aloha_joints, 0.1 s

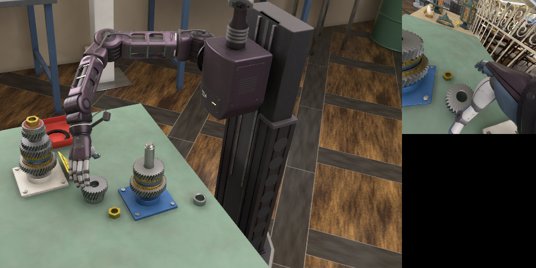R joints 92 25 -112 81 127 -32 -17, 529 42 95, -24 22 -94, 55 83 6, 81, tips 13 -31 89, 18 110 89, 3 111 91, -10 111 88, -26 105 70. Torso joints 589. Base. Camera 847 1045 992, -46 -68 -58, -86 50 10
[1.614, 0.436, -1.954, 1.417, 2.216, -0.562, -0.295, 1.00, 0.013, -0.031, 0.089, 0.018, 0.110, 0.089, 0.003, 0.111, 0.091, -0.010, 0.111, 0.088, -0.026, 0.105, 0.070, 0.589, 0.000, 0.000, 0.000]

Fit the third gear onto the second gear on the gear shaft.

[1.604, 0.407, -1.988, 1.375, 2.258, -0.543, -0.304, 1.00, 0.013, -0.031, 0.089, 0.018, 0.110, 0.089, 0.003, 0.110, 0.091, -0.010, 0.111, 0.088, -0.026, 0.105, 0.070, 0.587, 0.000, 0.000, 0.000]
